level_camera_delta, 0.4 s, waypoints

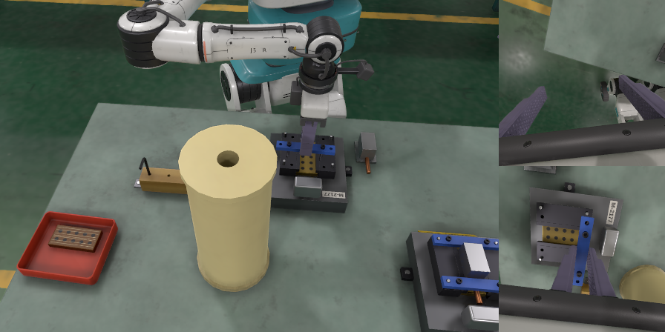R 123 658 618, -1 100 1, -12 1 -99, 19. L 606 496 810, 0 100 0, -94 0 -34, 128. Base. Camera 790, 0 76 65, 100 0 0

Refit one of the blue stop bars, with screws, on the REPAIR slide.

R510510498500498499481 L500500500500500500500 B500500500
